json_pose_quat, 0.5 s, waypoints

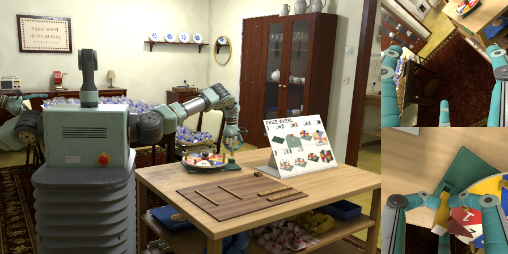R 483 -647 83, 3 -7 -100, -18 98 -8, 13, tips 0 -15 132, 12 7 132, -13 7 132. L 437 310 297, 39 -85 -35, -92 -33 -21, 142, tips 0 82 147, 71 -41 147, -71 -41 147. Base. Camera -1226 -270 572, 97 -9 -20, -8 -100 2
{"right": {"position": [0.483, -0.647, 0.083], "rotation": [0.012, -0.091, 0.995, -0.039], "gripper": 0.013, "thumb": [0.000, -0.015, 0.132], "index": [0.012, 0.007, 0.132], "middle": [-0.013, 0.007, 0.132]}, "left": {"position": [0.437, 0.310, 0.297], "rotation": [0.252, 0.636, -0.520, 0.511], "gripper": 0.142, "thumb": [0.000, 0.082, 0.147], "index": [0.071, -0.041, 0.147], "middle": [-0.071, -0.041, 0.147]}, "base": [0.000, 0.000, 0.000]}

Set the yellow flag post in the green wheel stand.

{"right": {"position": [0.481, -0.647, 0.071], "rotation": [0.016, -0.091, 0.995, -0.040], "gripper": 0.000, "thumb": [0.000, -0.014, 0.132], "index": [0.008, 0.005, 0.130], "middle": [-0.009, 0.006, 0.130]}}
